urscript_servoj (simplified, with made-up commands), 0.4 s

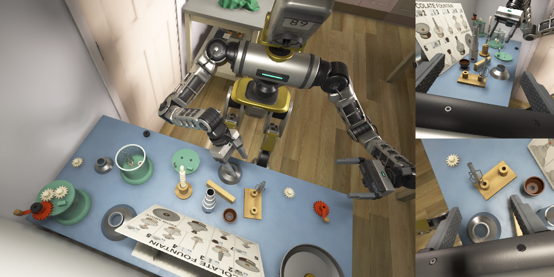R joints 49 28 -36 117 -108 92 -7, 424 -40 190, 19 59 -78, 95 -31 0, 72. L joints 5 43 25 98 -53 90 -67, 393 306 235, 27 -96 -7, -96 -26 -8, 110. Torso joints 383. Base. Camera 791 -78 926, -51 -11 -85, -27 96 4
right: servoj([0.8592, 0.4973, -0.6279, 2.0459, -1.8927, 1.6081, -0.1270])
right: rq_move(88)
left: servoj([0.0831, 0.7573, 0.4396, 1.7189, -0.9284, 1.5695, -1.1614])
left: rq_move(0)
set_torso([0.383])
set_base([0.000, 0.000, 0.0000])

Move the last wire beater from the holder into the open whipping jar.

right: servoj([0.9673, 0.2535, -0.7683, 1.7559, -1.8716, 1.5770, -0.3813])
left: servoj([0.0849, 0.7589, 0.4399, 1.7200, -0.9269, 1.5689, -1.1583])
set_torso([0.382])
